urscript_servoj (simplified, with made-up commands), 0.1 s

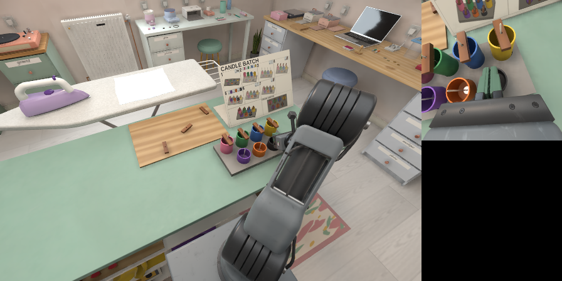R joints 62 33 118 100 42 37, 393 -372 80, 80 -11 -60, -13 -99 0, 1. Torso joints 461. Base. Head -26 48. Camera 11 132 687, 60 -29 -74, -44 -90 0
servoj([1.0895, 0.5761, 2.0538, 1.7417, 0.7279, 0.6435])
rq_move(251)
set_torso([0.461])
set_base([0.000, 0.000, 0.0000])
set_head([-0.4546, 0.8380])

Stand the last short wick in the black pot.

rq_move(194)
